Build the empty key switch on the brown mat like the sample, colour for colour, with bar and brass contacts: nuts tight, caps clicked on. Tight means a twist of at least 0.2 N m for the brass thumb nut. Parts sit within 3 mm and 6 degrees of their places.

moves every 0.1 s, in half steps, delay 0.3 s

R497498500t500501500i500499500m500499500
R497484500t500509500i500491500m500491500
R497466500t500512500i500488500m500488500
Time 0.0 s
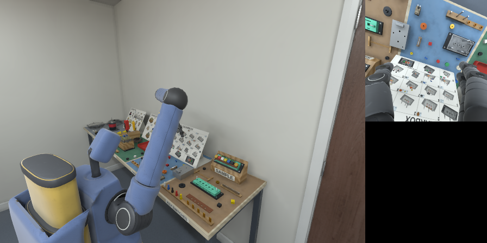C515 R483613577500600500417500555152t500408677i515590678m485590678e494531463

R496466498t500511499i500489499m500489499
Rt500508499i500490499m500490499
Rt500507500i500489500m500489500
Rt500506500i500488500m500488500
Rt500506500i500488500m500488500
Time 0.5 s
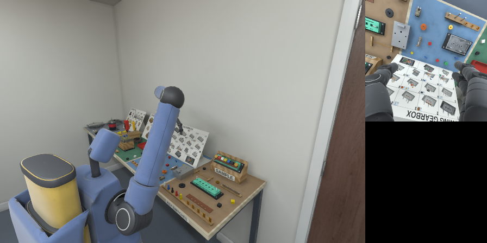C515 R483607577500600500417500555133t500421677i515577678m485577678e490529462

Rt500507500i500488500m500488500
R494496500t500508500i500488500m500488500
R493496498t500508500i500488500m500488500
Rt500509500i500488500m500488500
R496496498t500509500i500488500m500488500
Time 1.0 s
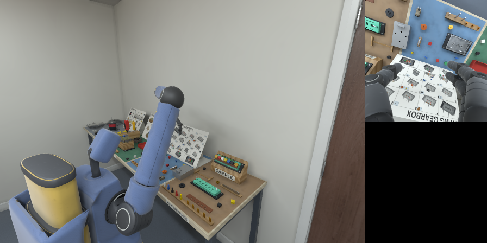C515 R483608577500600500417500555102t500433677i515557678m485557678e489529462

Rt500510500i500488500m500488500
Rt500510500i500488500m500488500
Rt500510500i500488500m500488500
Rt500512500i500488500m500488500
Rt500512500i500488500m500488500
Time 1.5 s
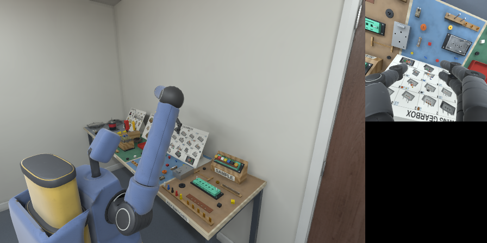C515 R482607577500600500417500555070t500447677i515539678m485539678e489529462

R497494500t500512500i500488500m500488500
R497486500t500512500i500494500m500494500e500490503
R496478498t500512500i500495500m500495500e503480503
R496472498t500513500i500496500m500496500e505474503
R497470500i500499500m500499500e504472505
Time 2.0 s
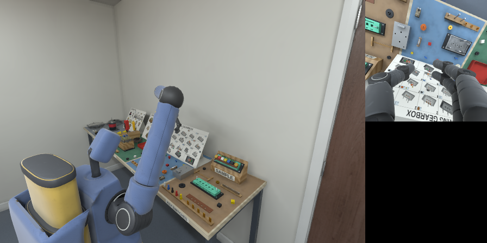C515 R483607577500600500417500555038t500463677i515524678m485524678e489529462

R497464500t500504499i500495499m500495499e503466503
R497456500t500502500i500499500m500499500e501462504
R497450500t500504499i500497499m500497499e498460504
R497446500t500510497i500494498m500494498e491458505
R496450498t500501500i500499500m500499500e493460504
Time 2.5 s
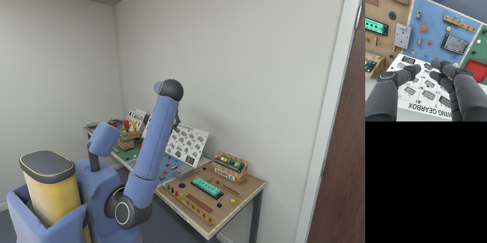C515 R482598577500600500417500555019t500477676i515519678m485519678e489521462

R496456498t500503499i500497499m500497499e500462503
R497460500t500497501i500504501m500504501e504462505
R497456500t500498501i500503501m500503501e502462506
R497458500e504462505
R496458498t500499501e503460503
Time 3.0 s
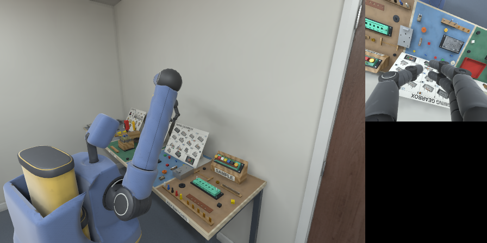C515 R482585577500600500417500555011t500482675i515515677m485515677e487509462

R496458498e501462504
R497458500e501462504
R497458500e501462504
R497456500e502462506
R496454498e501462504
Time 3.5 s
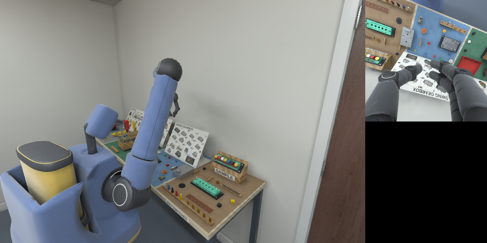C515 R482574577500600500417500555016t500480677i515518678m485518678e487498462

R496458498e501462504
R496458498e501462504
R497458500e502462506
R497460500e504462505
R497460500e504462505
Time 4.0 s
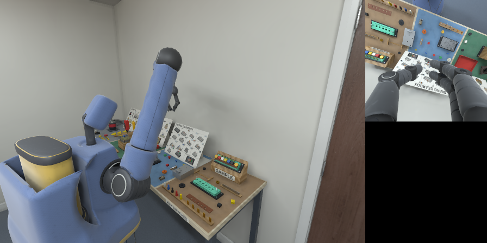C515 R483563577500600500417500555016t500480677i515518678m485518678e487487462

R496456498e501460504
R496456498e501460504
R494456500e500462506
R496456501e500462506
R497458500e504462505
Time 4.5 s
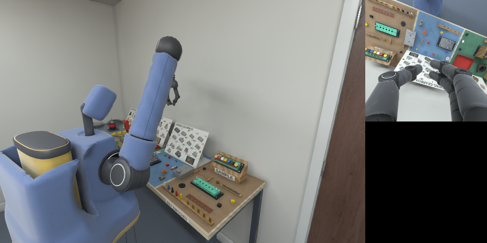C515 R483551577500600500417500555016t500480677i515518678m485518678e487475462

R496458498e504462505
R496460498e504464505
R496458498e501462504
R496456498e501462504
R496456498e500462506
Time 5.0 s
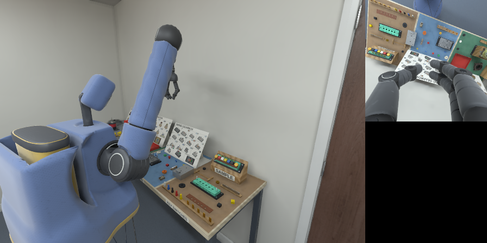C515 R483540577500600500417500555016t500480677i515518678m485518678e487464462

R497458500e500464506
R497458500e500464506
R494460500e502464506
R494460500e502462506
R496460498e504462505
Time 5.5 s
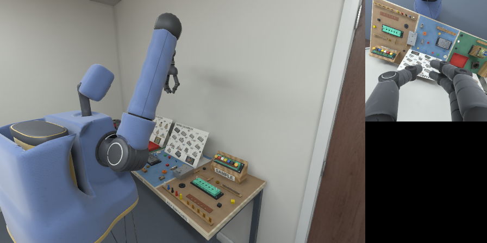C515 R483529577500600500417500555016t500480677i515518678m485518678e487453462

R496458498e504462505
R496456498e502462506
R497456500e500460506
R496460501e502462506
R494464500e510464505
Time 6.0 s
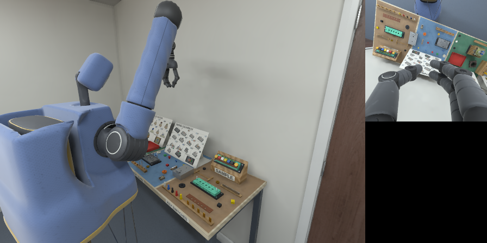C515 R483518577500600500417500555016t500480677i515518678m485518678e487442462

R496470498e512468505
R497478497e508478503
R496484498e502488506
R494488500e500496506
hold
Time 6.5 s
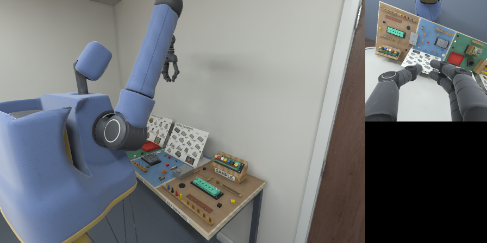C515 R483509577500600500417500555016t500480677i515518678m485518678e489431462

hold
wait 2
R496494498
R496486498e500490506
R494474500e502478506
R494462500e502466506
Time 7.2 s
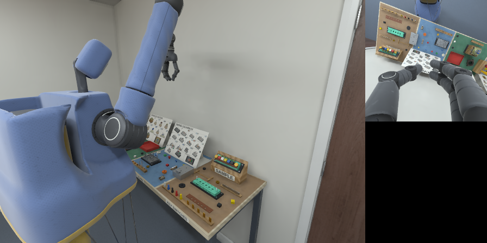C515 R483507577500600500417500555016t500480677i515518678m485518678e489429462

R496454498e500460506
R496444498e491456505
R497446500e492458507
R497454500e498460507
R497458500e502462506
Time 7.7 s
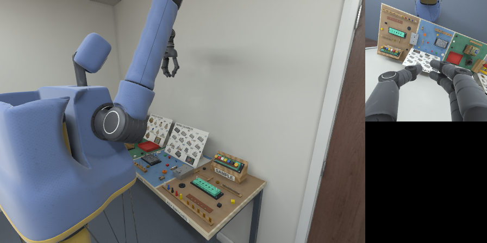C515 R483500577500600500417500555016t500480677i515518678m485518678e488421462

R496458498e501462504
R496460498e502462506
R494458500e502462506
R494454500e500460506
R496456498e500462506
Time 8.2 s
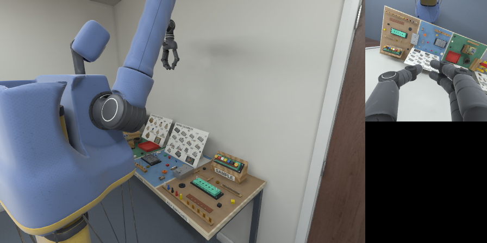C515 R483487577500600500417500555016t500480677i515518678m485518678e487410462

R496458498e502464506
R494460500e502464506
R494458500e501462507
R496458498e502462506
R496462498e507462505
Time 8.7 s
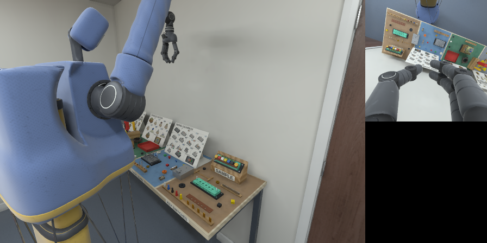C515 R483476577500600500417500555016t500480677i515518678m485518678e487398462

R496470498e514466507
R496480498e511478507
hold
hold
hold
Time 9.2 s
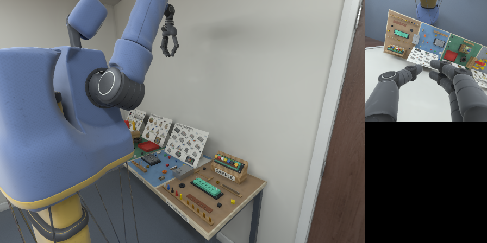C515 R483466577500600500417500555016t500480677i515518678m485518678e489387462

hold
hold
B501502499
B503509495
R494498502 B507520488
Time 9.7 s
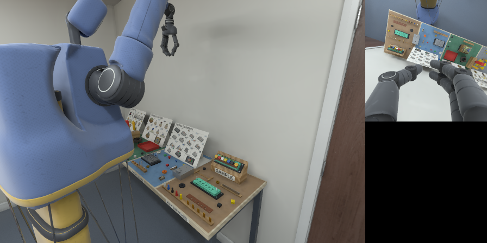C515 R483465577500600500417500555016t500480677i515518678m485518678e489386462

B511531482
B514540476
B517548471
B520554468
B522559466
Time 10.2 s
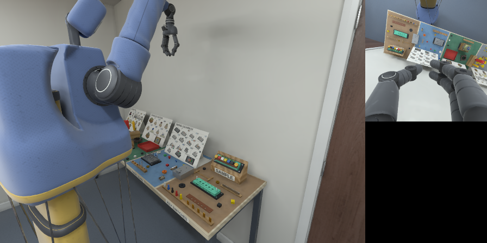C515 R483465580500600500419500558016t500480677i515518678m485518678e484386467

B522560465
B521557467
B519553469
B517547472
B514539477
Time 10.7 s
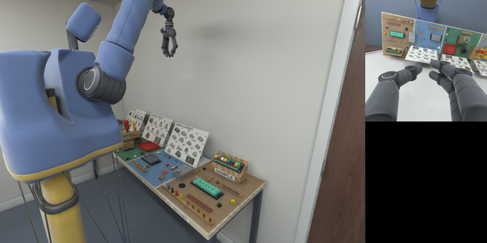C515 R481465595500600500426500568016t500480677i515518678m485518678e470386480

B510530483
B506518490
hold
hold
R504500489 B500500500
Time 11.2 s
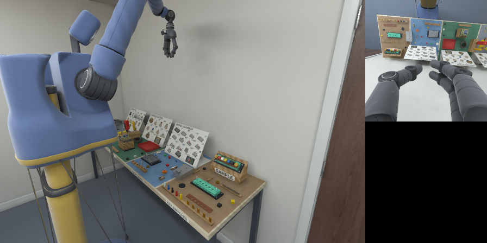C515 R482465606500600500433500575016t500480677i515518678m485518678e460386492

R507518484500496500500
R510538478500490500500
R517558464500484500500
R527570448500480500500
R532576439500480500500e566524441
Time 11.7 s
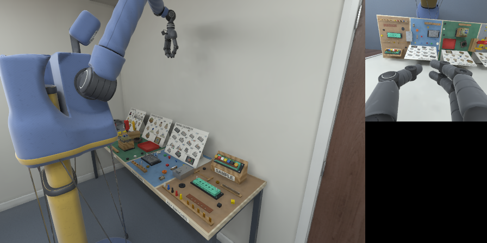C515 R484467604500600500433500574016t500480677i515518678m485518678e461387491

R530576437500480500500e558524442
R526576438500478500500e574538448
R527578440500478500500e586550450
R531578441500480500500
R533578443500480500500
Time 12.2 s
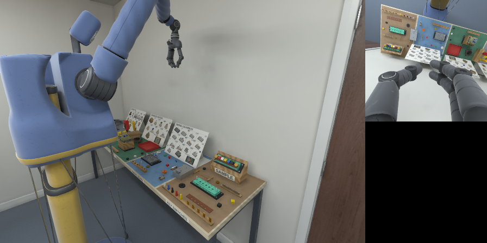C515 R493488588500600500420500560016t500480677i515518678m485518678e482395473

R529576441500478500500e562550452
R527576440499478498500e572562452
R530578437499480498500e562556452
R532578439500480500500e546546453
R530578440500480500500e538542452
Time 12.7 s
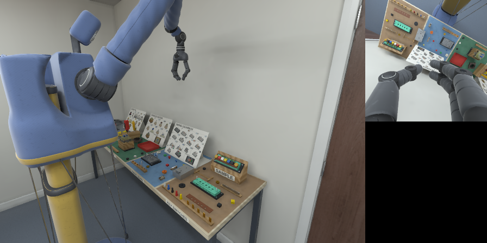C515 R502509574500600500410499544016t500480677i515518678m485518678e497405462

R530578440500478500500e551560451
R529576441499478498500e561574448
R533578440499480498500
R533578440500480500500
R530576440502480499500
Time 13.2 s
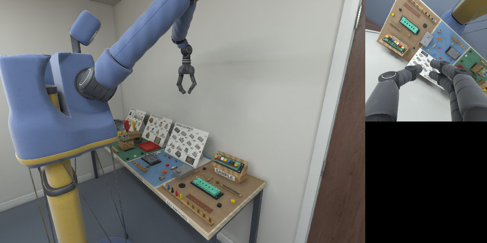C515 R511531556499600500403499525016t500480677i515518678m485518678e511419448

R527576440500480497500e535568449
R529576441499478498500e540580448
R530578440499478498500e533576446
R533578440500480500500e521562448
R531576441500480500500e523574444
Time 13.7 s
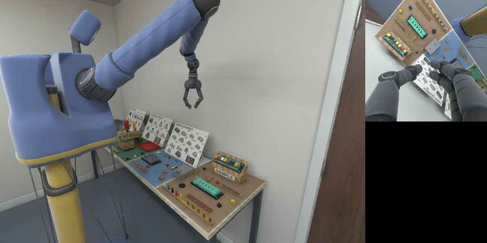C515 R522554540500600501400500505016t500480677i515518678m485518678e522437434

R529576441500480497500e524590442
R530578440500478497500
R530578440499478498500
R530578443499480498500e511584446
R530580443500480500500
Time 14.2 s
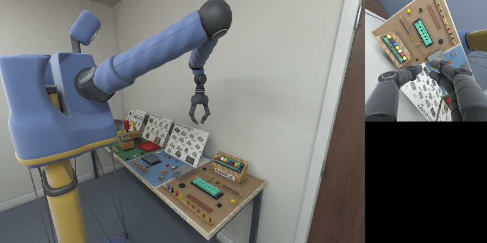C515 R531576523500600500401500484016t500480677i515518678m485518678e529458419

R529580441502480499500
R529578441500480497500
R530578443500480497500e493548458
R530580443500478500500e492544460
R528580444500480500500e492544462
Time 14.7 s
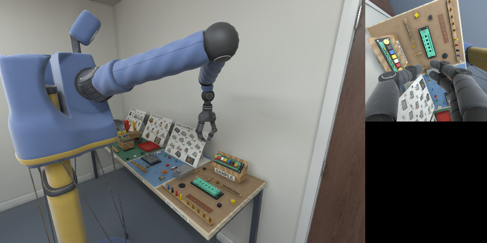C515 R541599506499600500407499464016t500480677i515518678m485518678e531478404

R530580443500480497500e491546465
R530580443500478497500e492542470
R528578444500480497500
R525570449502482499500e490552469
R520558459502484499500e490554469
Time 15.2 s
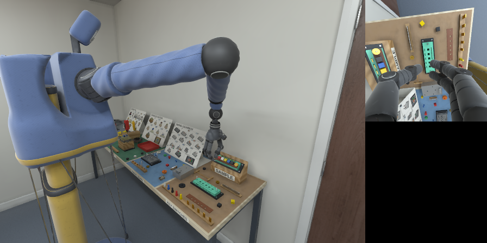C515 R550623490499600500416499446016t500480677i515518678m485518678e529490395

R510532475e493536482
Re498512494
hold
R497494503499500498500
R500500503
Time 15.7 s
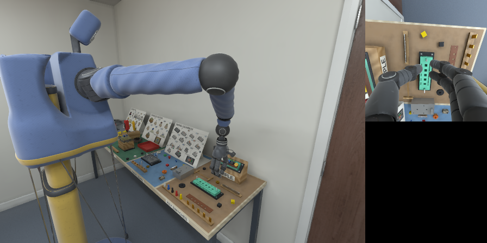C515 R557641478499600500425500434016t500480677i515518678m485518678e527501388

R515510508498500501500e511516519
R533526517497500503500e523524539
R550542528495500504500e536516567
R562552536495500504500e544510591
R565560536495500504500e543514600
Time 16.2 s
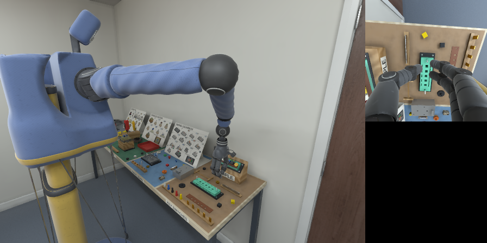C515 R559641479499600500425499434016t500480677i515518678m485518678e528502390

R560566533495500504500
R544572523495500504500
R525578510496500501500
R510568502497500500500e511552543
R500546500e502550514
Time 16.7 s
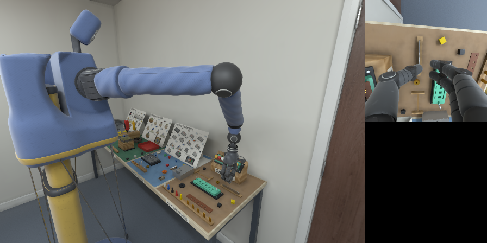C515 R576658488494600495425492434016t500480677i515518678m485518678e539506414

R496520498
R496504498
hold
hold
hold
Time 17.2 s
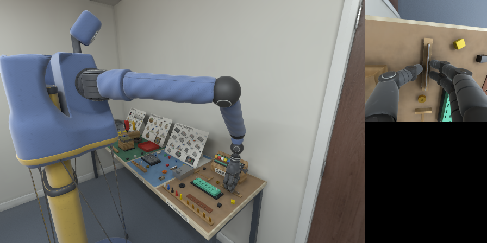C515 R579674489492599492425489434016t500480677i515518678m485518678e542517424

hold
R499496498
hold
hold
hold
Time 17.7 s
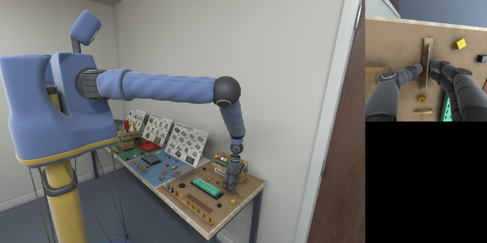C515 R579674489492599492425489434016t500480677i515518678m485518678e542517424

R496496501
R493496501e497514497
Re496518493
hold
hold
hold
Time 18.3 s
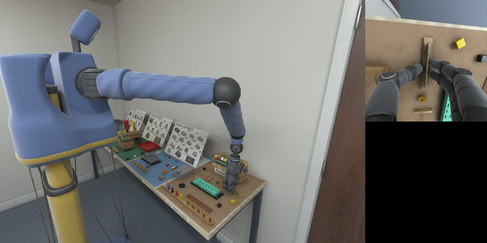C515 R579673489492599493425489435016t500480677i515518678m485518678e542518423

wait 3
R496496501
hold
hold
R498496501
hold
Rt500505500i500495500m500495500
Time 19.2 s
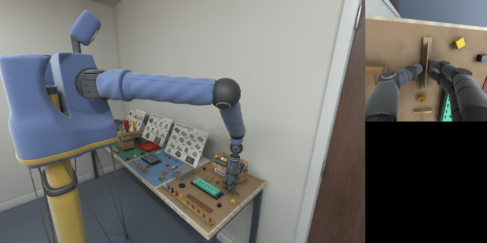C515 R579674489492599492425489434016t500480677i515518678m485518678e541518423

hold
Rt500505500i500495500m500495500
Rt500505500i500495500m500495500
Rt500505500i500495500m500495500
Rt500505500i500499500m500499500
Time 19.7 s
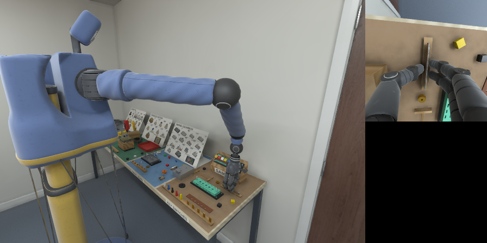C515 R579674490492599492425489434008t500484677i515514678m485514678e542518423

Rt500501499i500499499m500499499
Rt500505498i500495498m500495498
R497486500t500505497i500494497m500494497
R497466500502502499500t500507497i500493497m500493497e496502483
R487444500503502497500t500507497e488498458
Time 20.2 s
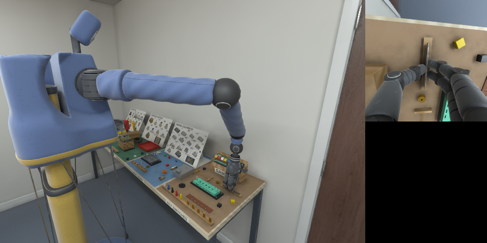C515 R579674490492599492425489434001t500489676i515512678m485512678e542518423

R469426500506500495500t500508497i500494498m500494498
R442432503509500492500t500509496i500493498m500493498
R411456507511500491500
R393482510509500489500t500510496i500492497m500492497
R387494513512500490500
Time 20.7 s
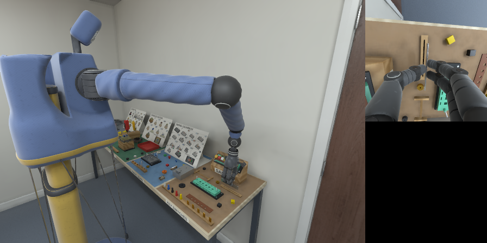C515 R575661490496600496425494435000t500490676i515511678m485511678e539516413

R390502510512500490500t500512494i500491496m500491496e476510450
R393510507511500491500e481508466
R417518508509500492500t500513494i500489496m500489496
R450532503507500496500
R479530500504500499500t500514493i500488495m500488495
